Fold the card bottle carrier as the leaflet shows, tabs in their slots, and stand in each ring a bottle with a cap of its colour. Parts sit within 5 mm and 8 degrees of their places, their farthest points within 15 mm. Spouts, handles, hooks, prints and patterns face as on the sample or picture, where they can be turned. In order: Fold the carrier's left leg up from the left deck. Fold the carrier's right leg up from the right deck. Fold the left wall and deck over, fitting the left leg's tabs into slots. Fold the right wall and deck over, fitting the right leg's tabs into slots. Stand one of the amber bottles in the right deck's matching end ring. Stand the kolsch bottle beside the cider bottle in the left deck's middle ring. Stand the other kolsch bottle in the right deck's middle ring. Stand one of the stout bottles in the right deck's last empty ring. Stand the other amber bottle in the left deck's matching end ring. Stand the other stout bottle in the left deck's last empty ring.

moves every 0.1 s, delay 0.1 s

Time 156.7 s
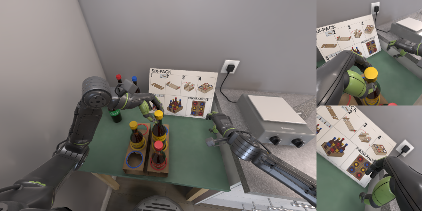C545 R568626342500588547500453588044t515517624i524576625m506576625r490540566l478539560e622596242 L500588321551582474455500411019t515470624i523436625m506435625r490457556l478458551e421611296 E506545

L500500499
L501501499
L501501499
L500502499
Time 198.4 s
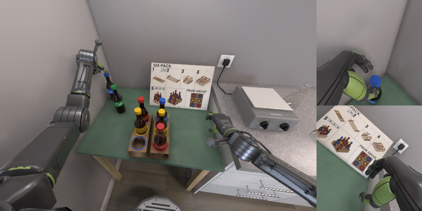C545 R568626341500588547500453588044t515517624i524576625m506576625r490540566l478539560e622596242 L414597425527582551589500454043t515482624i524424625m506424625r490459566l478461559e427583316 E506545

L503515504500500500500t500499500i500501500m500501500
L502518503t500494499i500503499m500503499
L501519502t500495500i500505500m500505500
L501516501t500496500i500505500m500505500
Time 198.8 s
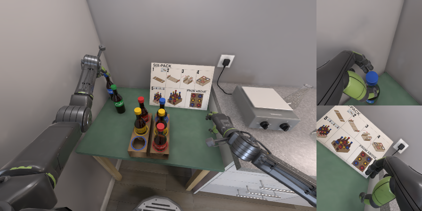C545 R568626341500588547500453588044t515517624i524576625m506576625r490540566l478539560e622596242 L415604427527582551589500453038t515479624i524426625m506426625r490459566l478461559e428583316 E506545

L501511500t500497500m500504500
L501505499t500497500i500505500m500505500
L500501499t500497500i500505500m500505500
Lt500497500i500505500m500505500
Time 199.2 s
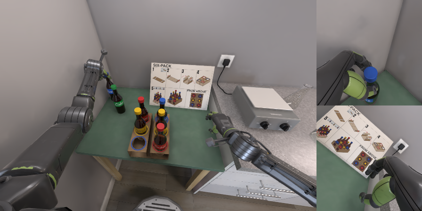C545 R568626341500588547500453588044t515517624i524576625m506576625r490540566l478539560e622596242 L415609428527582551589500453028t515475624i524432625m506432625r490459566l478461559e429584316 E506545

Lt500497500i500505500m500505500
Lt500496500i500505500m500500499
Lt500496500i500505500m500499500
Lt500501500i500503500
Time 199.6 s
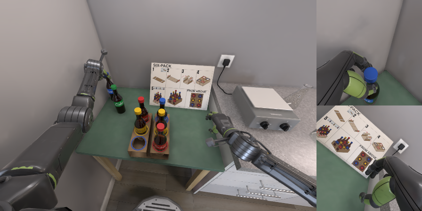C545 R568626341500588547500453588044t515517624i524576625m506576625r490540566l478539560e622596242 L415609428527582551589500454022t515473624i524438626m506434625r490459566l478461559e429583316 E506545

Lt500494499i499504499m500505499
Lt501486496i498507497m500509497r500500497l501499498
hold
Lt502485496i499507498r500500497l501499497
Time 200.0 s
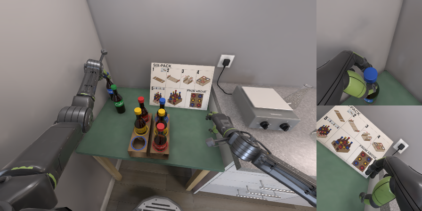C545 R568626341500588547500453588044t515517624i524576625m506576625r490540566l478539560e622596242 L415609428527582551589500454019t515471624i523439625m507436625r490459563l479460558e429583316 E506545

Lm499508498r500500497
Li499508498l500500498
Lt502485496r500500497l500500498
Lt502484495m500508497l500500498
L501499497r500499497l500499498
